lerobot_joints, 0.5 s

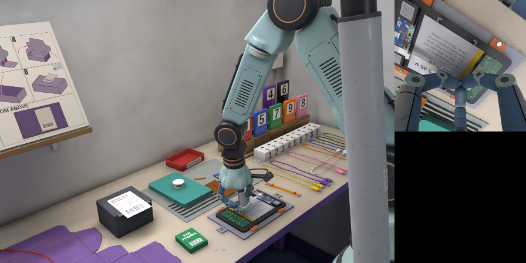R joints -9 19 130 -19 24 -63, 336 29 829, 0 -11 -99, 3 99 -11, 5, tips 0 -10 131, 9 5 132, -9 5 132. Torso joints 230. Base. Camera -254 700 1426, 69 -62 -37, -68 -73 -5
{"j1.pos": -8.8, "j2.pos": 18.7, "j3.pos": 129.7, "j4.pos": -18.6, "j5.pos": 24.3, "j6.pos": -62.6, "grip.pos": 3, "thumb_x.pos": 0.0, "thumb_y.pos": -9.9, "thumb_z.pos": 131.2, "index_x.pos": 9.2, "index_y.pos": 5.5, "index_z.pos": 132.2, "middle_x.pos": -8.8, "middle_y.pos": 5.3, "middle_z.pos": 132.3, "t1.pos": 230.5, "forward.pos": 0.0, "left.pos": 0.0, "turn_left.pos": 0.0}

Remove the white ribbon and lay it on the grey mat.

{"j1.pos": -8.8, "j2.pos": 17.4, "j3.pos": 129.6, "j4.pos": -17.7, "j5.pos": 25.6, "j6.pos": -63.6, "grip.pos": 0, "thumb_x.pos": 0.0, "thumb_y.pos": -8.1, "thumb_z.pos": 130.9, "index_x.pos": 5.2, "index_y.pos": 2.5, "index_z.pos": 129.1, "middle_x.pos": -4.9, "middle_y.pos": 2.4, "middle_z.pos": 129.1, "t1.pos": 230.5, "forward.pos": 0.0, "left.pos": 0.0, "turn_left.pos": 0.0}
